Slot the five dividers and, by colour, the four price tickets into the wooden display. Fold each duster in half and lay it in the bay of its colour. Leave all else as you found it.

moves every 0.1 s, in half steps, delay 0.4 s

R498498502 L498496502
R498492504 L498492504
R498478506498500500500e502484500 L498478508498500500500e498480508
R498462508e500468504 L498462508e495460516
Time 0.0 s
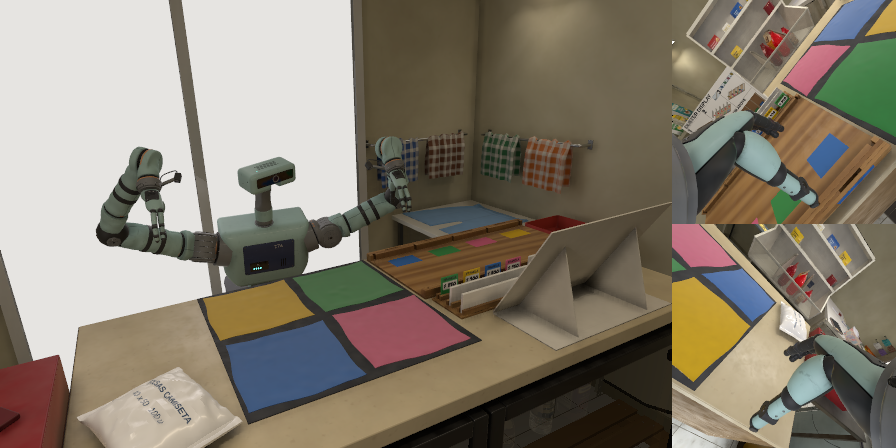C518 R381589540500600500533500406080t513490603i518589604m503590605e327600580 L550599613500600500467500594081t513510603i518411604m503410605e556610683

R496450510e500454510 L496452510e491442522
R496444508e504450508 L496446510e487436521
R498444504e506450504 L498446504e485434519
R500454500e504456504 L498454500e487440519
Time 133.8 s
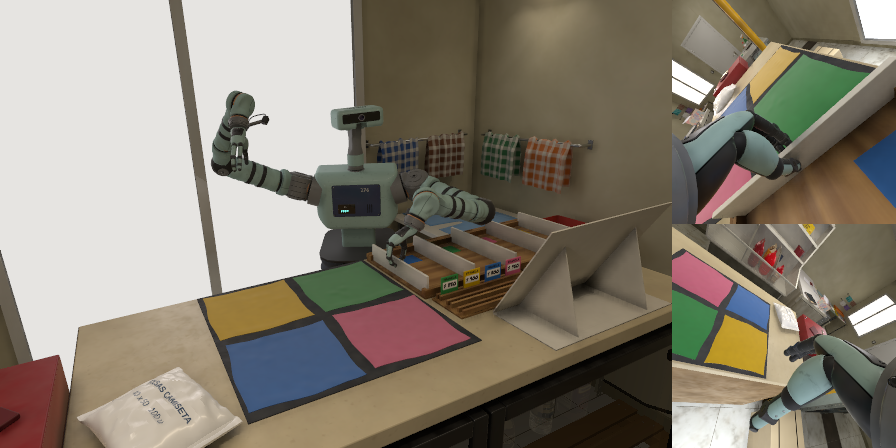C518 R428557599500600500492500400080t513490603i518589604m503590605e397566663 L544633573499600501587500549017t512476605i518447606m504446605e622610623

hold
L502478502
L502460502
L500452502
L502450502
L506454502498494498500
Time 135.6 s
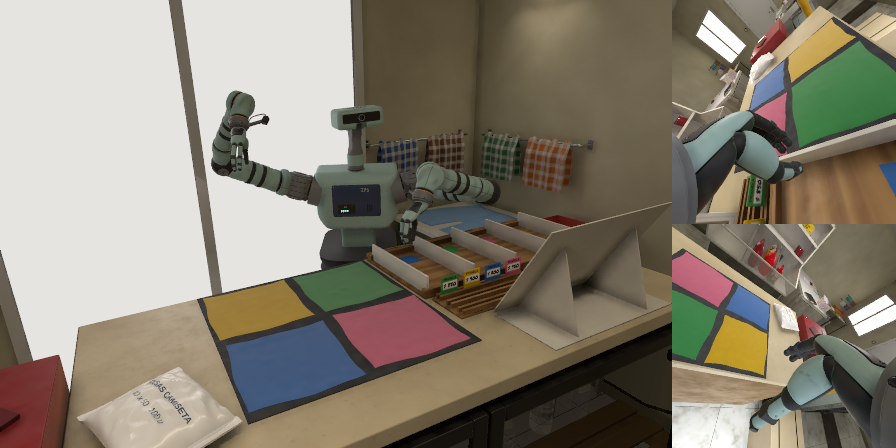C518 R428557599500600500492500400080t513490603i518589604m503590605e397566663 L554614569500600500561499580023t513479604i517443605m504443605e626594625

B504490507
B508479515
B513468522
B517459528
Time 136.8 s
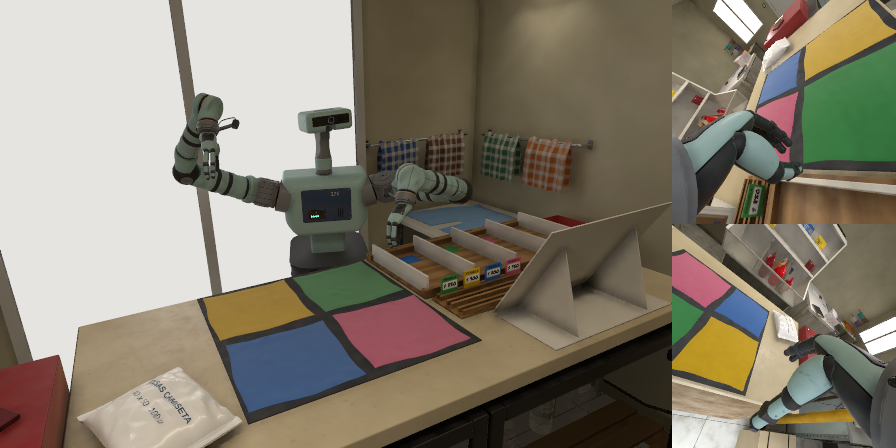C518 R412557571501600500509500400080t513490603i518589604m503590605e373566632 L541614563501600500544500590023t513479604i517443605m504443605e605594631

B513467523
B509477516
B504489508
hold
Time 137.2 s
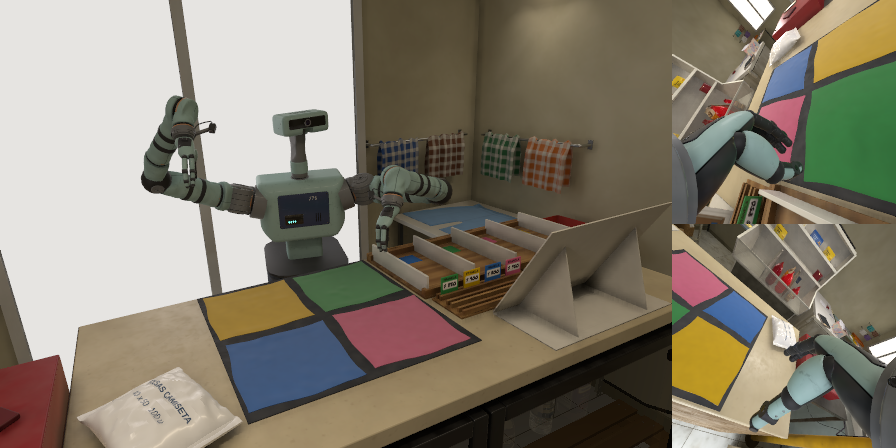C518 R403557551501600500520500402080t513490603i518589604m503590605e358566607 L532614558501600500534500594023t513479604i517443605m504443605e588594633

hold
hold
hold
hold
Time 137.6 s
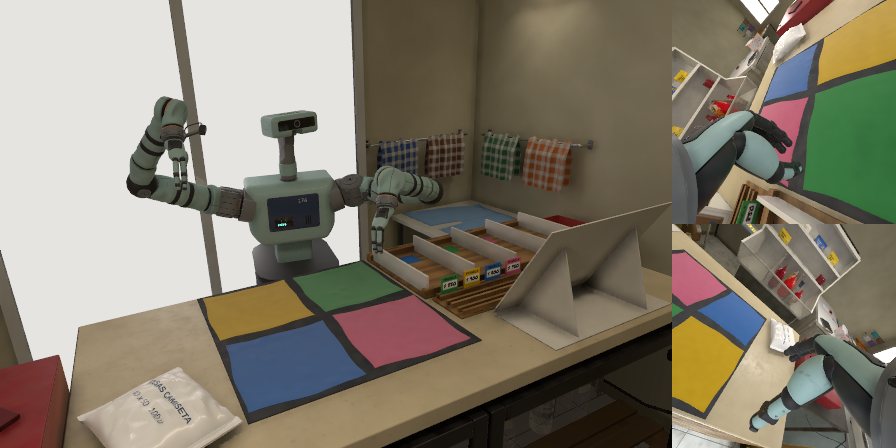C518 R401557544501600500524500403080t513490603i518589604m503590605e352565595 L530614556501600500530500595023t513479604i517443605m504443605e581594634

hold
hold
hold
hold
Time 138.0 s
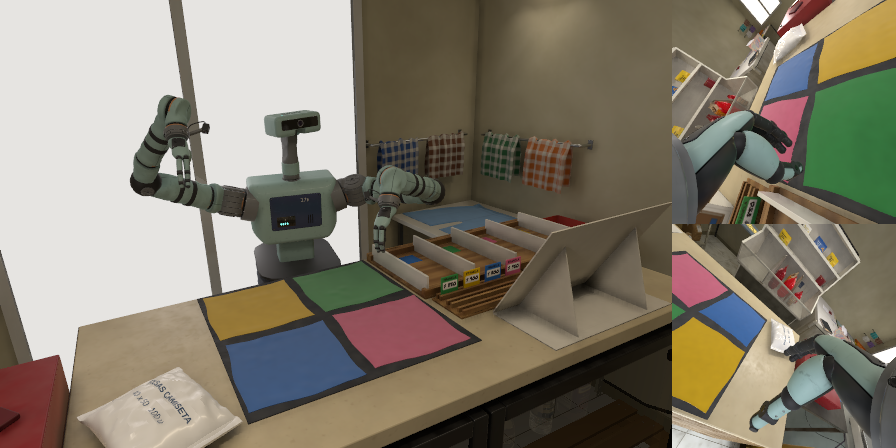C518 R402557545500600500524500403080t513490603i518589604m503590605e352565596 L531614557501600500530500595023t513479604i517443605m504443605e581594633

L504498502
L514498499500494500500
L526496495500488500500
L536496494500486500500
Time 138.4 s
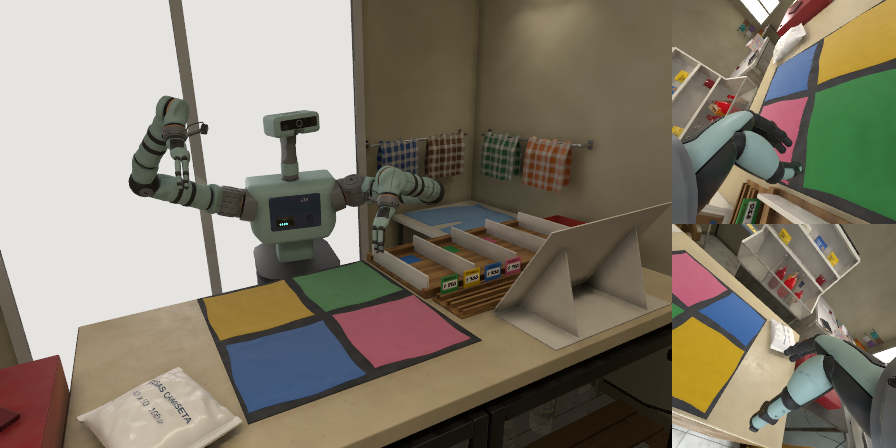C518 R401557545500600500524500403080t513490603i518589604m503590605e352566596 L530614557501600500530500595023t513479604i517443605m504443605e581594633

L542498494500484500500
L548498494500480500500
L555498491500478500500
L561500489500476500500
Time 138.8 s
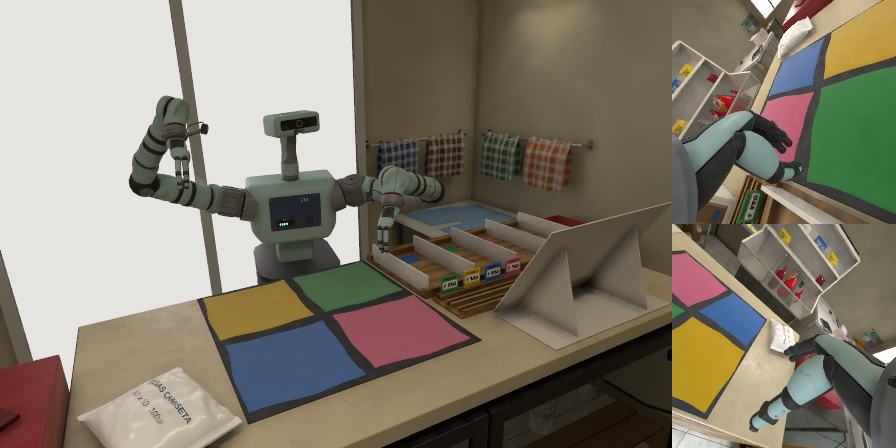C518 R401557545500600500524500403080t513490603i518589604m503590605e352566596 L535614556501600500525500597023t513479604i517443605m504443605e582593634

L567500487500474500500
L575500485498472500500
L577502486498472500500
L577504486500472500500
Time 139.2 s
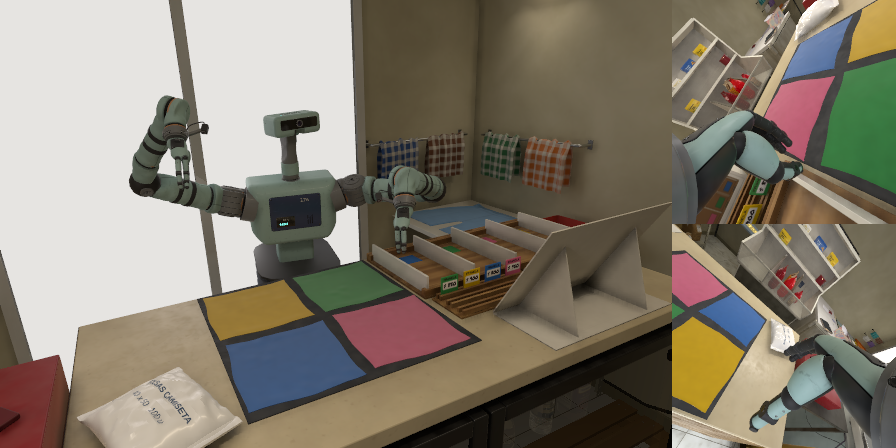C518 R402557545500600500524500403080t513490603i518589604m503590605e352566596 L546614553500600500510500600023t513479604i517443605m504443605e583593637

L577504486500472498500
L575508487500474498500
L569512487498478498500
L563512489498480498500
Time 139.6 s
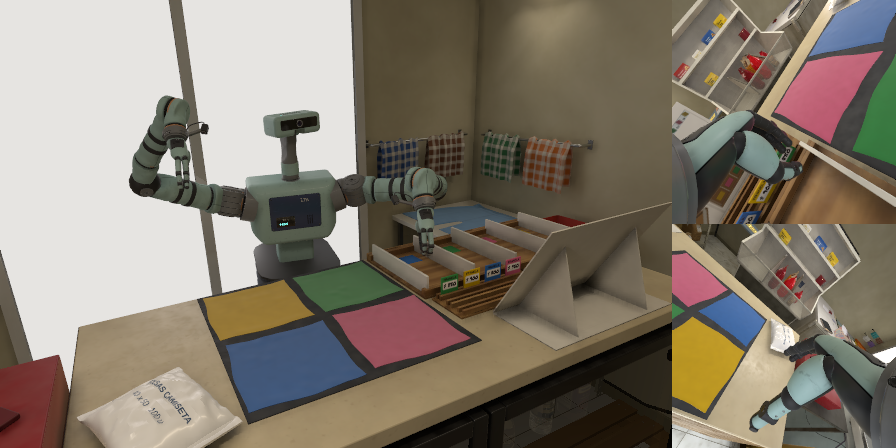C518 R402557545500600500524500403080t513490603i518589604m503590605e352566596 L563615550499600500488500599023t513479604i517443605m504443605e584592640

L555512491500482498500
L546510492500484498500
L540510492498486500500
L534508494498488500500
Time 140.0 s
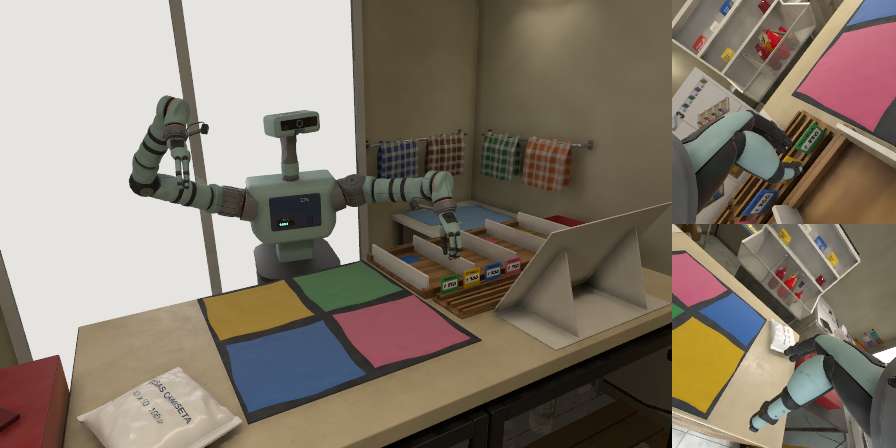C518 R402557545500600500524500403080t513490603i518589604m503590605e352566596 L579618547499600500470500595023t513479604i517443605m504443605e584593640

L528506495500492498500
L516502499500496498500
hold
hold
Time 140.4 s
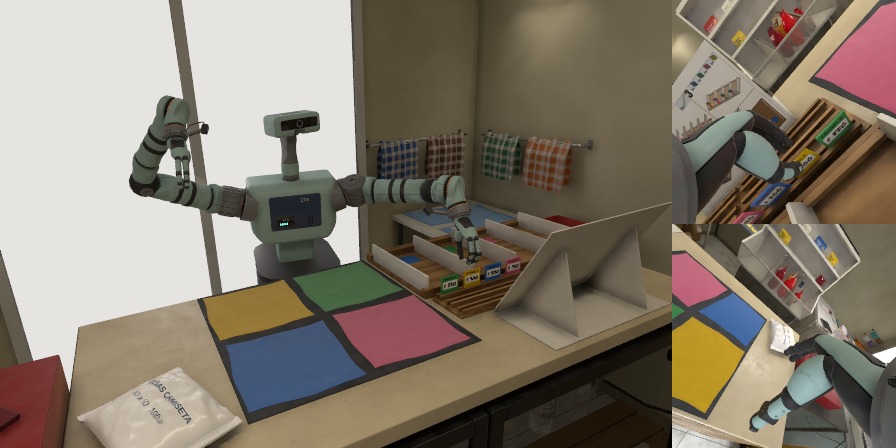C518 R402557545500600500524500403080t513490603i518589604m503590605e352566596 L589621545499600500459500591023t513479604i517443605m504443605e584595638

hold
L498504502
L498510502
L500516502
L500520502
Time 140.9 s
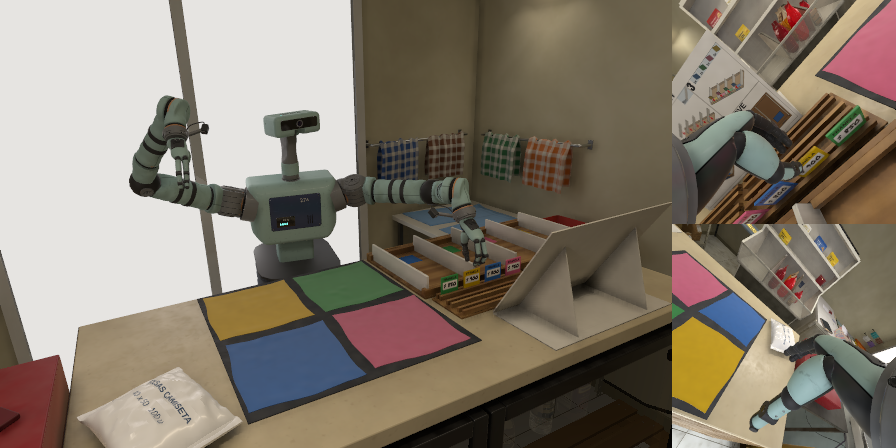C518 R402557545500600500524500403080t513490603i518589604m503590605e352566596 L593622544500600500457500590023t513479604i517443605m504443605e583595637

L498522502498498500500
L498522502
L500516504
L498510502
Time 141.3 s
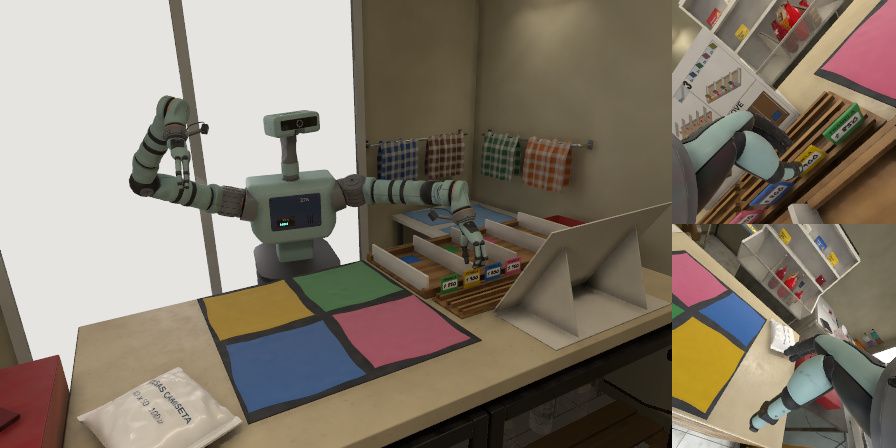C518 R402557545500600500524500403080t513490603i518589604m503590605e352566596 L593624544500600500457500590023t513479604i517443605m504443605e584596638

L500506502
hold
hold
hold
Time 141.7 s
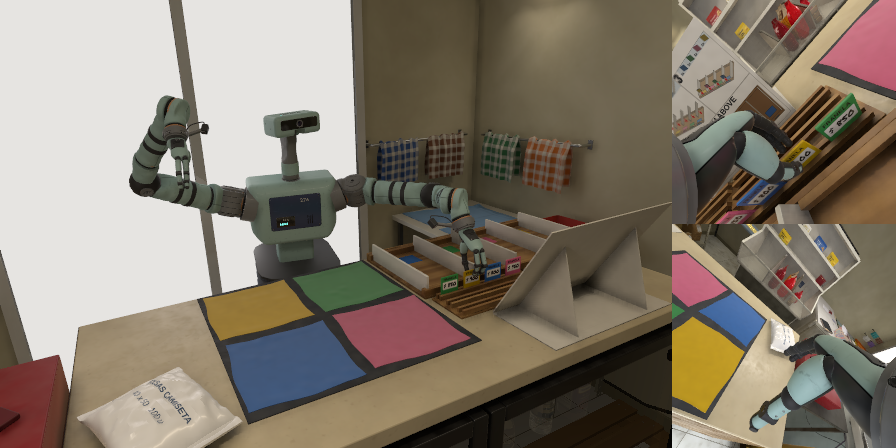C518 R402557545500600500524500403080t513490603i518589604m503590605e352566596 L592629544500600499456501590023t513479604i517443605m504443605e584599638

Lt500495500i500504500m500505500
L498494504
Li500504500m500505500
Lt500496500i500504500m500505500
Lt500496500i500504500m500505500
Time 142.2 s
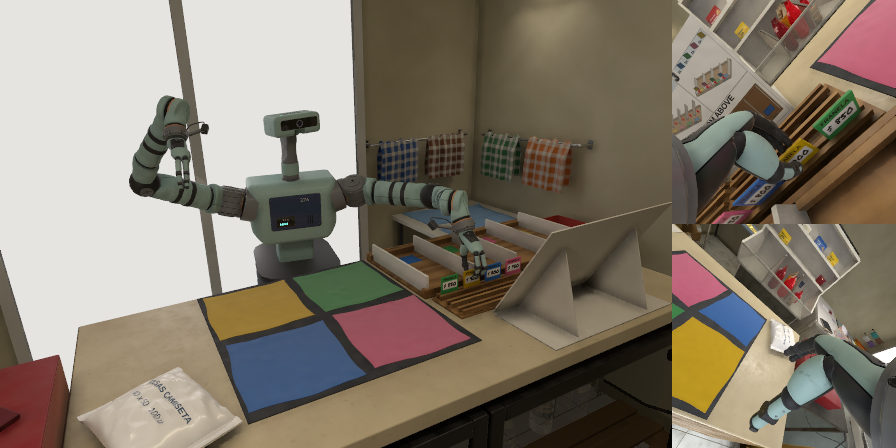C518 R402557545500600500524500403080t513490603i518589604m503590605e352566596 L593630544500600499456501590023t513479604i517443605m504443605e584599638

Lt500496500i500504500m500506500
Lt500496500i500504500m500506500
Lt500496500i500504500m500506500
Lt500496500i500505500
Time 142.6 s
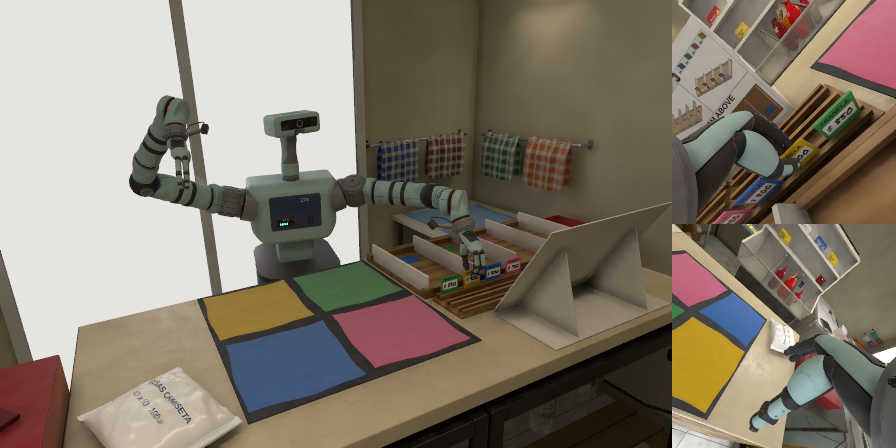C518 R402557545500600500524500403080t513490603i518589604m503590605e352566596 L592630544500600499456501590011t513473604i517448605m504450606e584599639

Lt500501500i500505500m500501499
Lt500498499m500503498
Lt500494498i500502499m500504498
Lt500492498
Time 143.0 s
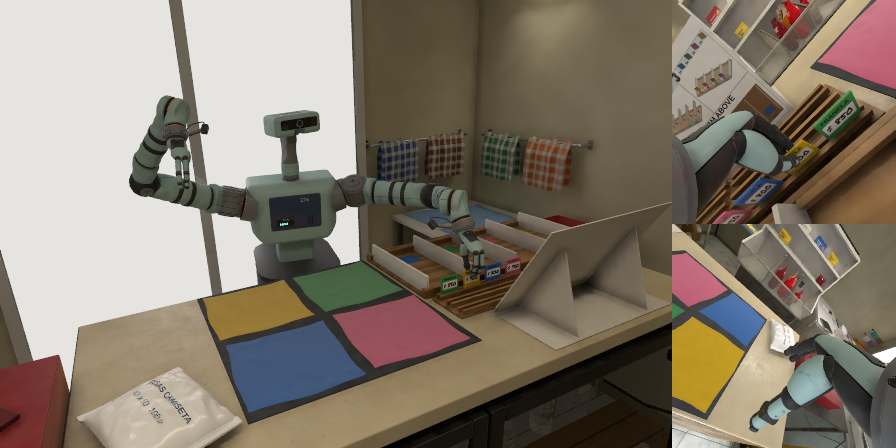C518 R402557545500600500524500403080t513490603i518589604m503590605e352566596 L592630544500600499456501590003t513469605i517453605m503455606e584599639

hold
Lt500494498
Li500502499m500504498
hold
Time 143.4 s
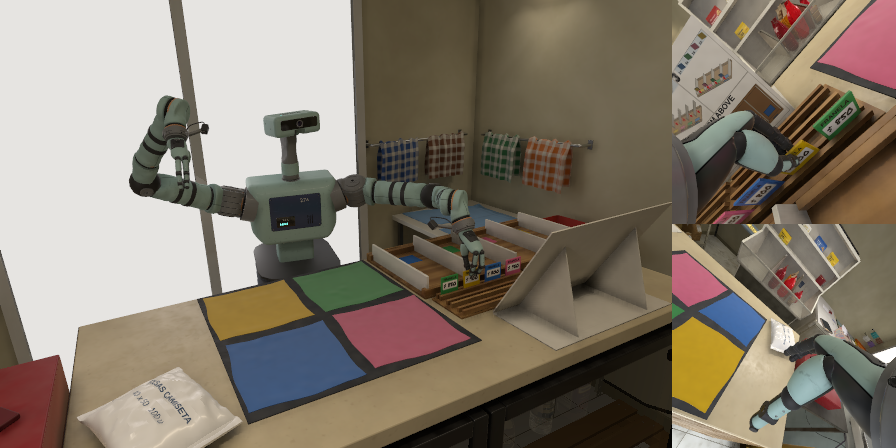C518 R402557545500600500524500403080t513490603i518589604m503590605e352566596 L592630544500600499456501590001t513469604i518456605m503456606e584599639

hold
L500488502
L500478502
L500470504502500500500
L498464504
L498458506
L498456508
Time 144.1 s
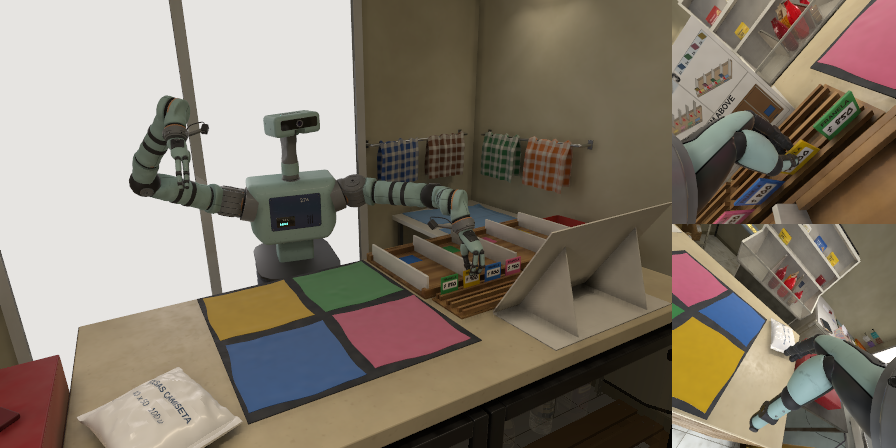C518 R402557545500600500524500403080t513490603i518589604m503590605e352566596 L592629544500600499456501590001t513469604i518455605m503456606e584599638

L497456516
L497458522
L497462526
L497468526
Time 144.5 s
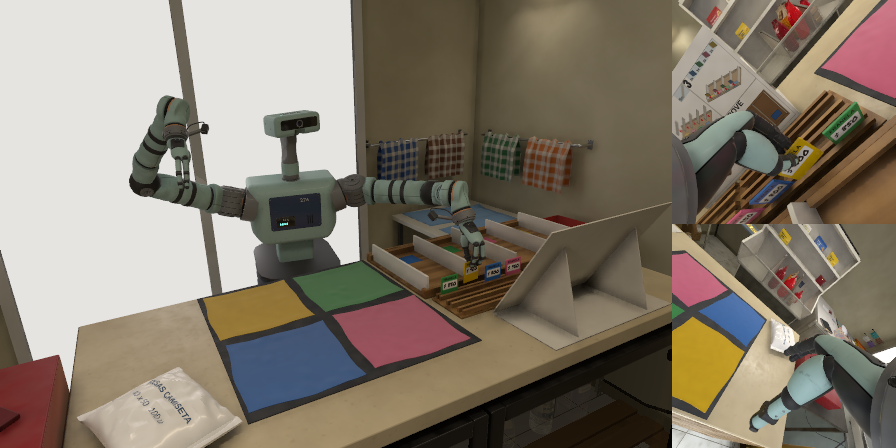C518 R402557545500600500524500403080t513490603i518589604m503590605e352565596 L592622544500600500456500590000t513468604i518455605m503456606e584596638

L497474524
L497480518500502500500
L499486512
hold
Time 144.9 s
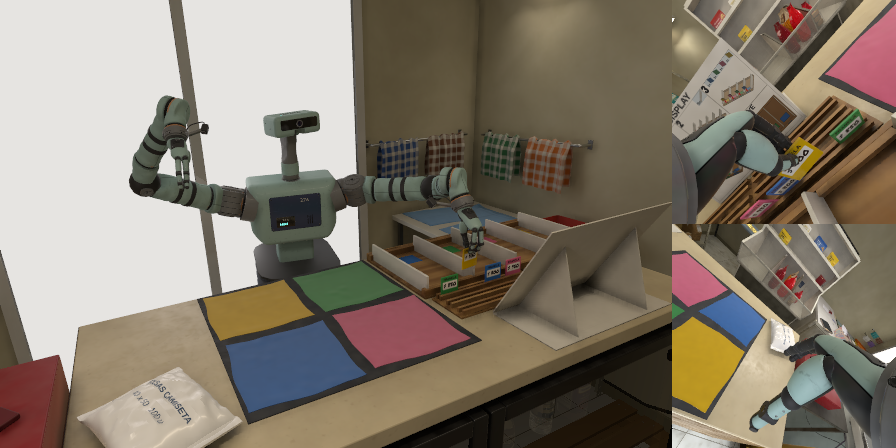C518 R402557545500600500524500403080t513490603i518589604m503590605e352565596 L592614548500600500456500590000t513468604i518455605m503456606e585592640

hold
L498498502
L500498504
L505496514
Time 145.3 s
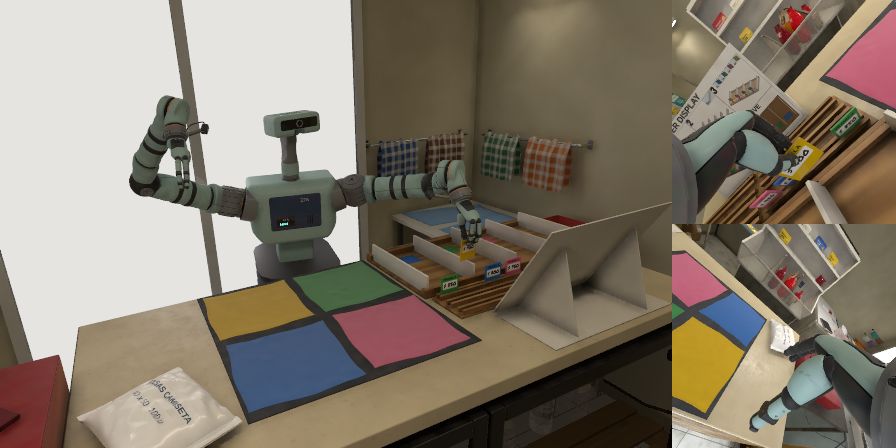C518 R402557545500600500524500403080t513490603i518589604m503590605e352566596 L592610552500600500457500590000t513468604i518455605m503456606e586590643

L511496525i500504499m501503499
L515496531500502498500
L516496533
L516496533498502500500
L516496533
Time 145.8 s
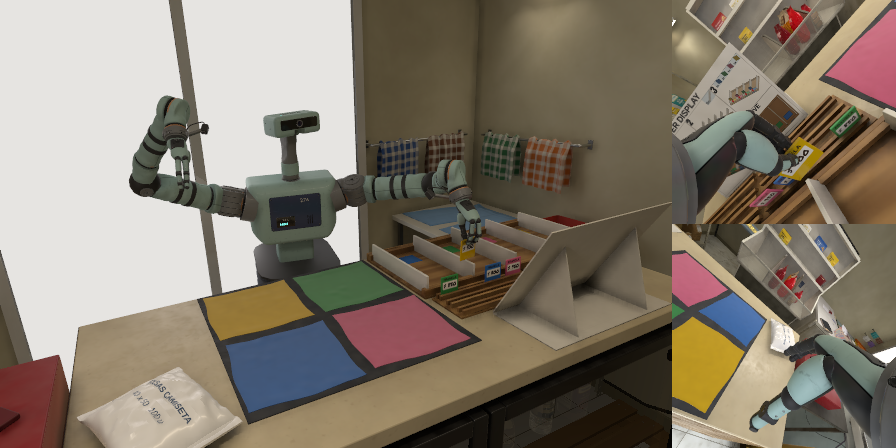C518 R402557545500600500524500403080t513490603i518589604m503590605e352566596 L592610553500600500457500590000t513468604i518455605m503456606e586590644

L518496537500502500500
L518496539500502500500
L520496541500502500500
L522496543500504500500
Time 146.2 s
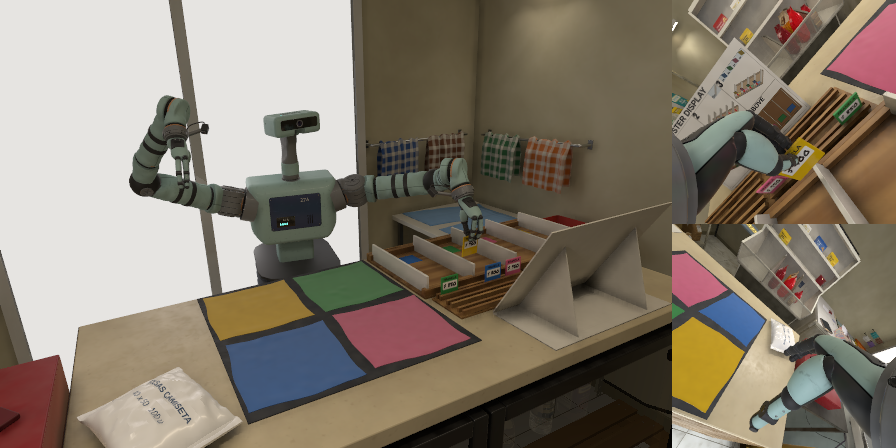C518 R402557545500600500524500403080t513490603i518589604m503590605e352566596 L596610559501600499458501591000t513468604i518455605m504456606e588589652

L524496547
L526496549498502500500
L526496553
L527496555500502500500
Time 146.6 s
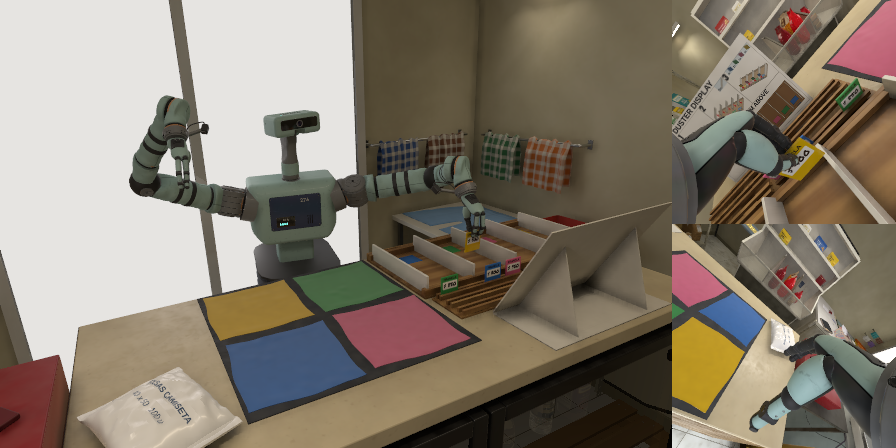C518 R402557545500600500524500403080t513490603i518589604m503590605e352566596 L600610567501600499459502591000t513468604i518455605m504456606e590587661

L529496557500504498500
L531496562
L533496564498502500500
L533496566498504500500t501495498i499503498
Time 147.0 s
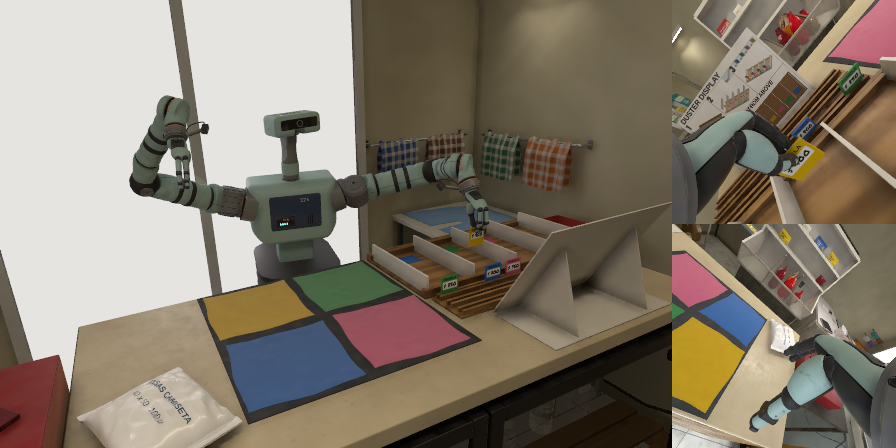C518 R402557545500600500524500403080t513490603i518589604m503590605e352566596 L606610578502600498461503592000t513468604i518455605m504456606e590582673

L535496568
L537496570500502500500
L537498570500502500500
L537498572500502500500
